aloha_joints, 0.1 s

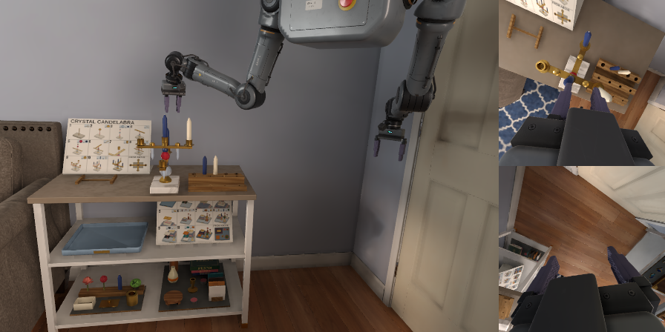R joints 25 -10 -21 60 -2 -86 26, 533 -33 948, 0 0 -100, 0 -100 0, 94. L joints 2 14 100 102 33 -102 -70, -32 734 1102, 15 29 -95, 88 -47 -1, 38. Torso joints 659. Base. Camera -938 -453 1225, 75 61 -24, 64 -77 5
[0.038, 0.250, 1.752, 1.776, 0.577, -1.787, -1.229, 0.41, 0.430, -0.173, -0.366, 1.042, -0.043, -1.504, 0.446, 1.00, 0.659, 0.000, 0.000, 0.000]

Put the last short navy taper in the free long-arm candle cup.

[0.067, 0.201, 1.657, 1.820, 0.578, -1.779, -1.192, 0.41, 0.430, -0.173, -0.366, 1.043, -0.043, -1.504, 0.446, 1.00, 0.659, 0.000, 0.000, 0.000]
